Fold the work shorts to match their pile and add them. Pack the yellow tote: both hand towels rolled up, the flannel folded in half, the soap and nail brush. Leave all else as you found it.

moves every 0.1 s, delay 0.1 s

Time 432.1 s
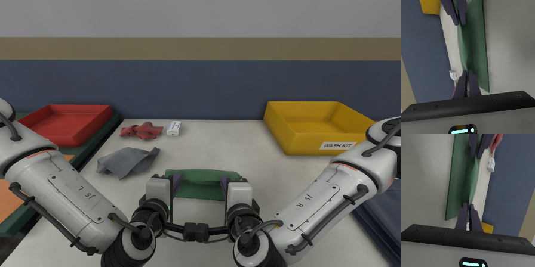C535 R520603327497547588503412547007e584541296 L482603329515547587497588453007e415529297 E500536

R500505494 L500505495
R500502498499500500500
hold
L500500500
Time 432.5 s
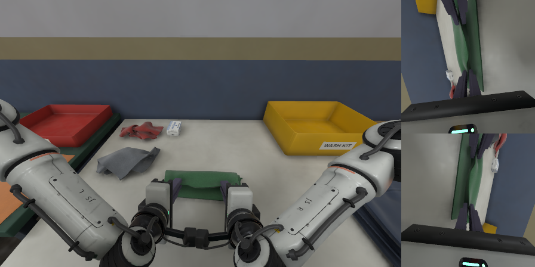C535 R519605324497550586503414550007e584542296 L482605327514550585497586450007e416531297 E500536

hold
R500499500499500500500 L500500500499500500500
R500499500497500500504 L500499500497501500504
R500499500497500500500 L500499499497500500500
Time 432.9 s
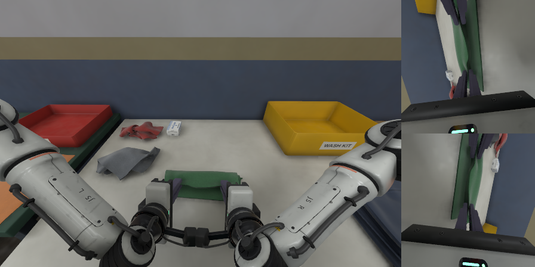C535 R519605324497551586503414551007e585542296 L482605327514551585497586449007e415530297 E500536

R500499500497500500510 L500499499497500500510
R500499499497500500500 L500499500497500501500
R500498499497500500503 L499498499497500500500
R500498495496500501500 L499498495496500500500
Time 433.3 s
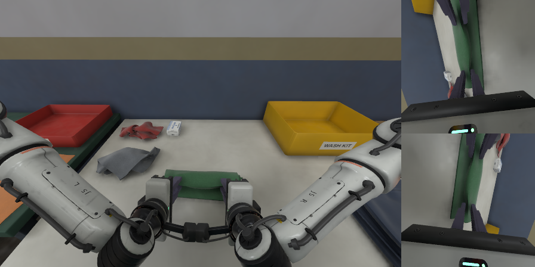C535 R519604324497555583503417555018e586540295 L482604327514555582496583445017e414528296 E500536

R499497492495500501500 L499497492495500500500
R499496490495500500500e500491500 L500496490495500500500
R500495491495500500504e501491499 L500495490495500501506
R500492494492500500500 L499492495492500501500
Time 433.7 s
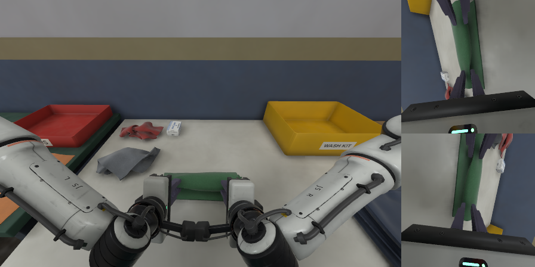C535 R519603321496561579504421561022e588538295 L482603323514561578496579439017e412525294 E500536

R500489498489500500504 L500489499489500501509
R500486501487500501500 L500486500487500501500
R500486501487500501504 L500486500486500500513e488474484
R500486500487500501500 L500486500487500500500e490479486
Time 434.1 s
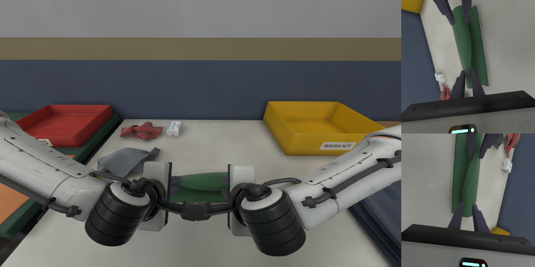C535 R519598320496573568505432573030e593532292 L482598322513573567495568427017e407518290 E500536

R500487500486500501500 L500487501487500501516
R501492504485500501500 L500492504484500501500
R501498508483500501505 L501498507482500501510
R500501510482500501500 L500501509482500501500
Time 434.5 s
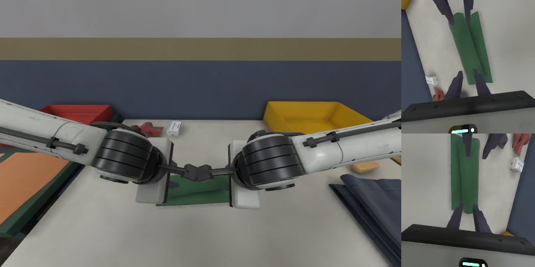C535 R519594321494586550506450586035e598527289 L482594324512586549494550414035e403510286 E500536

R500501509482500501500 L500501509482500501500
R501501508482500501500 L501501508482500501500
R500500509482500501505 L501500508482500501505
R500500509482500501500 L500500509482500501500
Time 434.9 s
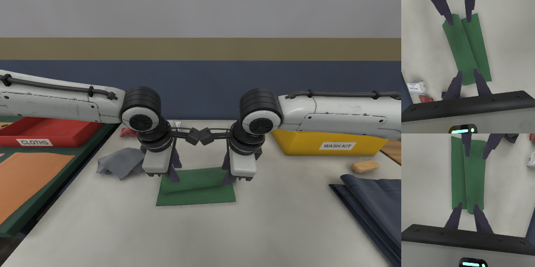C535 R520594325493597524506476597040e598528289 L482594327510597524494524403040e405512287 E500536

R500499508484500501500 L500500508483500500500e516507510
R501499505490500500500 L501500504490500500500e511503506
R501500501497500500500
hold
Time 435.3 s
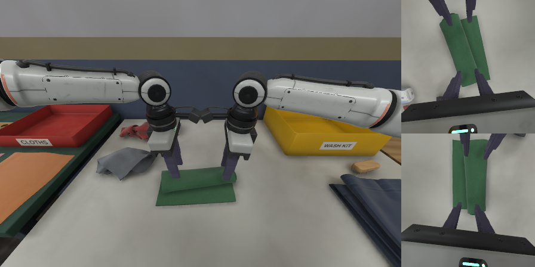C535 R520594328492600505506496600040e593530291 L482594330509599504493505400040e411515291 E500536

R500500500
B499500500
B490500500
B476500500
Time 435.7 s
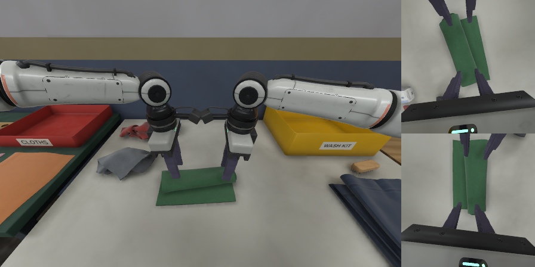C535 R520594327491599505506495600040e593530291 L482594330509599504493505400040e411515291 E500536

B463500500
L500498498 B460500500
B468500500
B484500500
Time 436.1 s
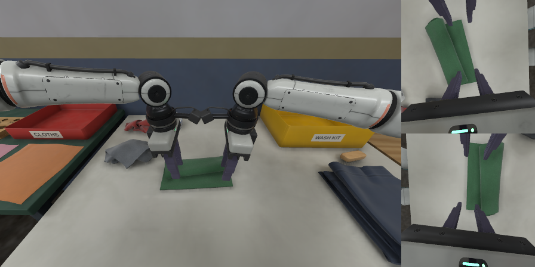C535 R520593328491599506506495600040e593530294 L482594330509599505493505400040e411515294 E500536

hold
hold
hold
hold
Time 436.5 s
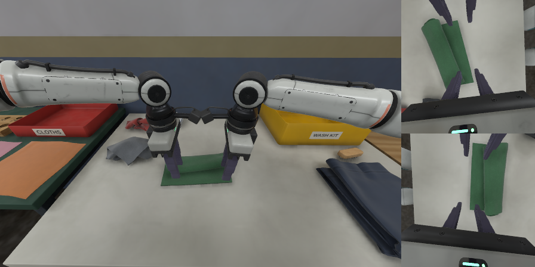C535 R520594328491599506506495600040e593530291 L482594330509599505494505400040e411515291 E500536

hold
hold
R499504516499498500500 L499504512499498500500
R497508531499495500500 L498508525499495500500
R497511538498494500500 L497511530498494500500
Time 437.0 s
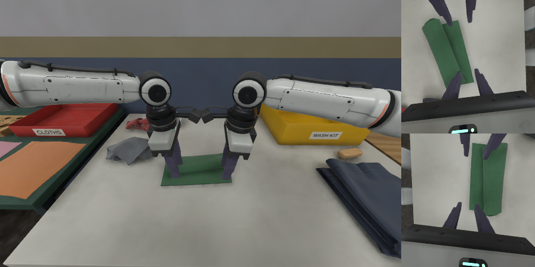C535 R520594330491600505505495600040e592531292 L482594332509599504495505400040e412516292 E500536

R497511538499494500500 L496511529498494500500
R497510537499494500500 L497510529499494500500
R497510537499494500500 L498510530499494500500e518510508
R497510538499494500500 L497510530499494500500e519509507
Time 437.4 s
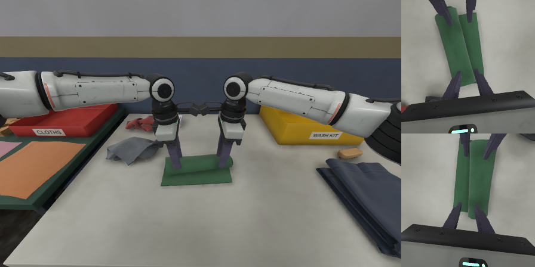C535 R518599346491600501496499600040e581535297 L481599345509600502504502400040e418522296 E500536

R497510536500495500500 L497509527499494500500
R498510522501497500500 L498509517
R499509508 L500509506
R501508502 L500508501
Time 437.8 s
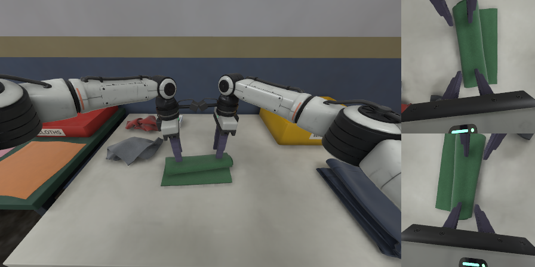C535 R517603359491600498489501599040e567538299 L480603355509600500511499401040e426526298 E500536

R501508501 L500508500
R500508500 L500508500
R500508500 L500508500
R500508500 L499508500
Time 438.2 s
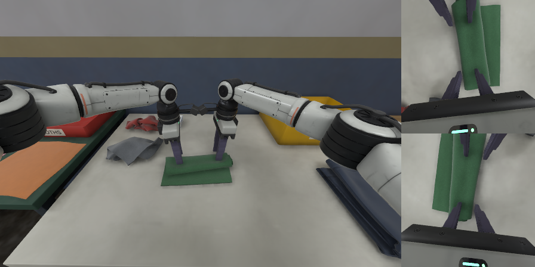C535 R517607360491600499489500599040e567540299 L480607356509600501511500401040e426528299 E500536

R500509500500500500494 L500509500500500500495
R500507499 L500507499
R500505499500500500489 L500505498500500500489
R501505498
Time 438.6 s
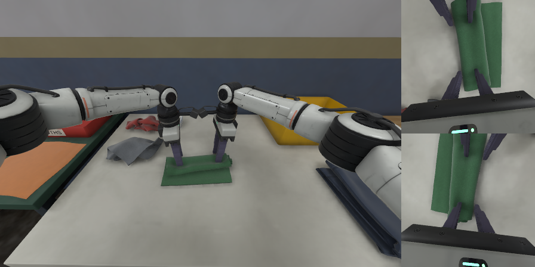C535 R517609360491600499489500599040e567541300 L480609356509600501511500401035e426530299 E500536

R501505499500500500493 L500504499500500501494
R501505499e503498500 L500504498
R501505499500500499493 L500505498500500500493
R501504498 L500505497500500500500
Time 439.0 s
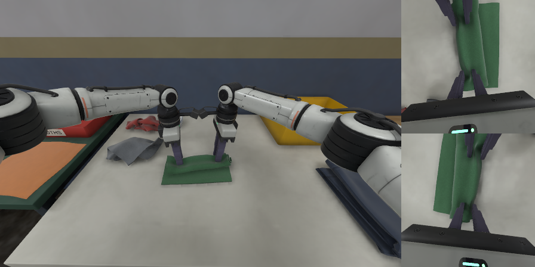C535 R517609359490600499489500599024e568541300 L480609355509600501512500401024e425529299 E500536

R501505498500500500493 L499505498500500500494
L499505498
R501504499500500500495 L500505498499500501494
R501504498 L500505497
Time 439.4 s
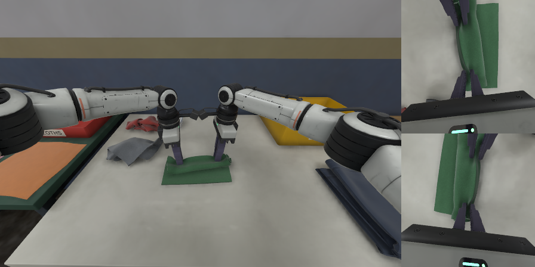C535 R517609359490600499489499599012e569540300 L480609354510600502512500401013e424529299 E500536

R502504498 L499505497500500500495
R502504498499500499500 L499505497500501500495
R502504498
R502504498500500499500 L500505498500500501500
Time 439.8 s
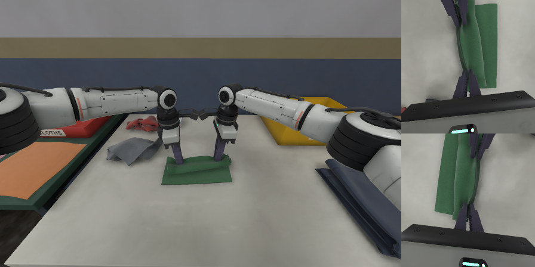C535 R517609358490600500489499599008e570540299 L481609354510600502512501401007e423529299 E500536

R502504499501500500500
R502503499501500500500 L499504498501500501500
R502502499502500500500 L499504498502500501500
R502499499508500500500 L499501498507500502500
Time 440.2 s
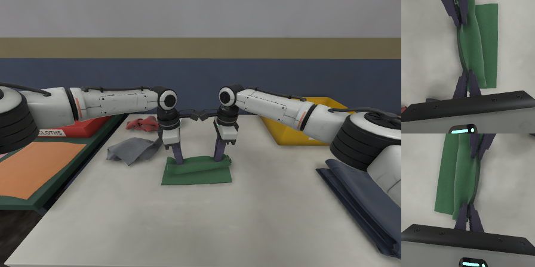C535 R517609357490600501488498599008e572540299 L481609353509599504512503401007e422528299 E500536

R502496498513500501500 L499497497513500503500e487482492
R502493497515500501500 L499494497515500503500
R502492498516500502500e529491491 L499492497516500502500
R501491499516500502500 L499490498516500502500
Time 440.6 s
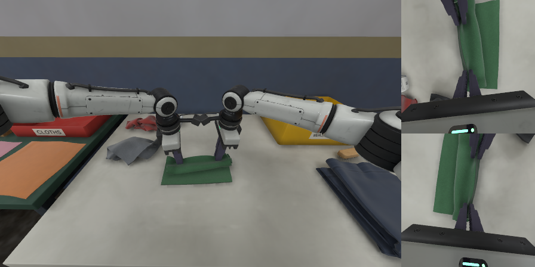C535 R517606357489598518488481597008e582538296 L481606352506598520512519403007e418521296 E500536

R501490498515500502500 L500490498515500502500
R501494498509500501500 L500494498509500502500
hold
hold
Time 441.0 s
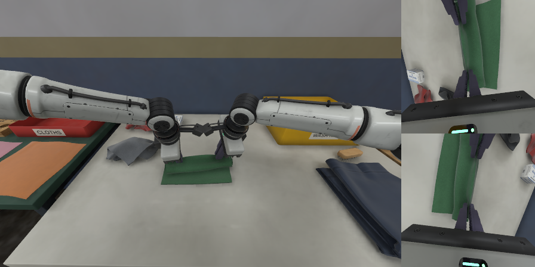C535 R518603356487592537489461592007e592536293 L481603351505592539511539408007e415515293 E500536

hold
L500500500
R500498500504501500500 L500498500504500500500
R501495499511501501500 L499495500511501501500
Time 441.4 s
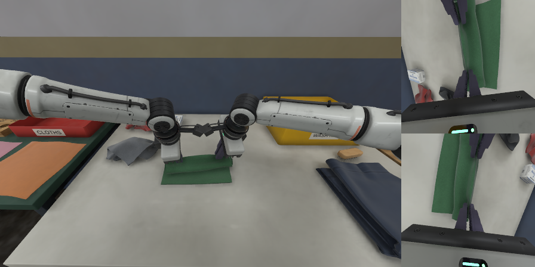C535 R518603356487592537489461592007e592536293 L481603351504592539511539408007e415515293 E500536

R501492498515501502500 L499492499515501502500
R501491498516500502500 L500491499516500502500e504488496
R501493498516500502500 L500493498516500502500
R501495496516501502500 L500494497517501502500
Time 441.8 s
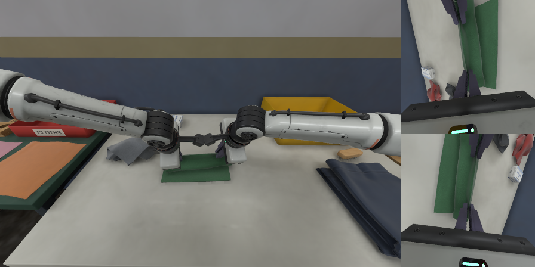C535 R518600355485582555491444582007e597536290 L480600351503583556509556417006e415511291 E500536

R501495495516502501500 L500495496517501503500
R501496494517502501500e504508498 L500496496517501502500
R501497493515501502500 L501497495515501502500
R501501491512501501500 L501501493512501501500
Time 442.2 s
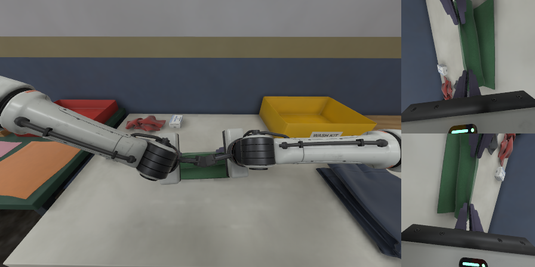C535 R518598353485566573494425566007e601539288 L481598349502566575506575434006e417512292 E500536

R502504489511502500500 L501504492511502501500
R501505489510502501500 L501505491510502501500e503523508
R501505488508502501500 L502505490508501501500e501525508
R501505488506502500500 L501506490506501501500e504517506
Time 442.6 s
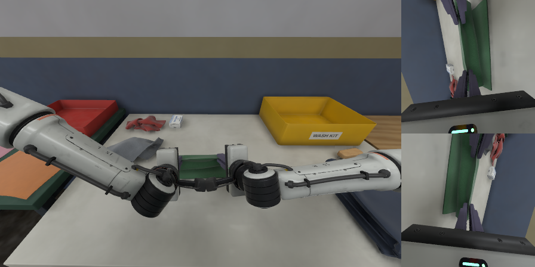C535 R519599348485553584497415553007e602546287 L481599346504553585503585447006e419518295 E500536

R501506487504502500500 L501506489505502501500e505512504
R502507487503501500500 L502506489504502500500e503514504
R502508487502501500500 L501507489e501516503
R502509488499502500500 L501509489499501500500e497514502
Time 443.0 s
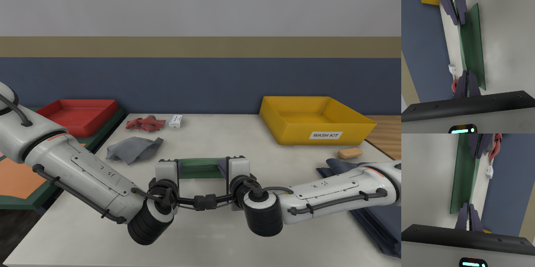C535 R519601343487547588498412547007e601550287 L482601341505546589502589454006e420525297 E500536

R501511489497501499500 L501511490497501500500e496511501
R501510489496501499500 L501511490496501500500e497506501
R501509490497501500500 L501509491497501500500
R501504495 L501504496498500500500
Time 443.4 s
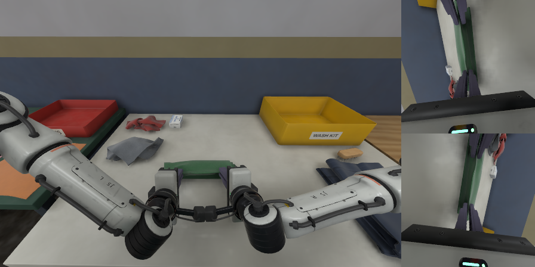C535 R520606337489549586498413549007e600553288 L482606336507549587501587451006e419530298 E500536

hold
hold
hold
R500499501499500500500 L500500500499500500514
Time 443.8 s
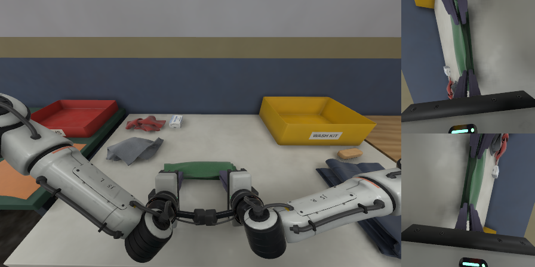C535 R520607336489550586499414550007e600554287 L482607335507550586501586449006e420530298 E500536

R500499500498500500505 L500499499499500500506
L500499499499500500500
R500498499499500500510 L500499500498500500512
R500498500499500500500 L500498500
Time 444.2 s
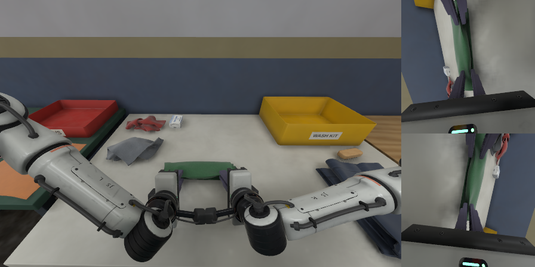C535 R520607336489552585499415552015e600553287 L483606335507552585502586448020e419530298 E500536

R500498500498500500506 L500498499499500500507
R500499499 L500499499499500500500
R500498498499500500500 L500499499498500500500
R500498496498500500500 L500498497498500500500
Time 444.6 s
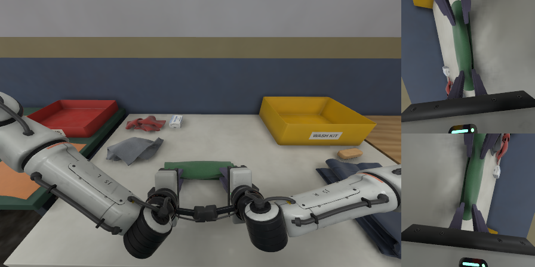C535 R520606336489553584499416554023e600552287 L483606335507553584502584446023e418529297 E500536

R500498494498500500500 L500497494498500500500
R501498493498500500500 L500498493498500500500
R501498493498500500505 L500498493498500500505
R500498493498500500500 L500498492498500500500
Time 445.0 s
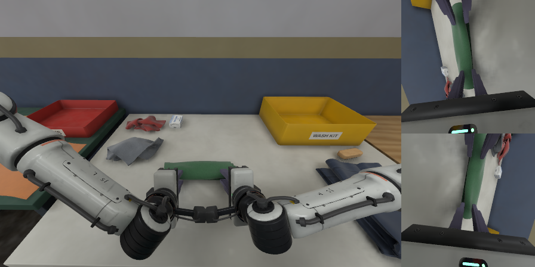C535 R520605333489556582499417556023e601551287 L483605332507556583501583444023e418527297 E500536

R500497493497500499500 L500498493497500500504
R500494496492500499500 L500495496492500500500
R500491498487500499506 L500491498487500500506
R500489499485500500500 L500488499485500499500
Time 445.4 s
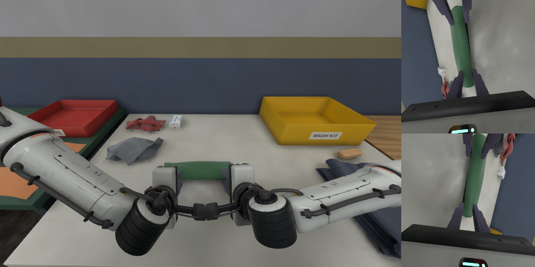C535 R520603331489563577498423563030e601549287 L482603330507563577501577437027e416525296 E500536

R500489499484500500500 L500488499485500499505e485478487
R500489499484500499500 L500488499485500499500
R500489499485500499504 L500489500484500499500
R499493505484500499500e496484502 L500493506483500500500e493494494
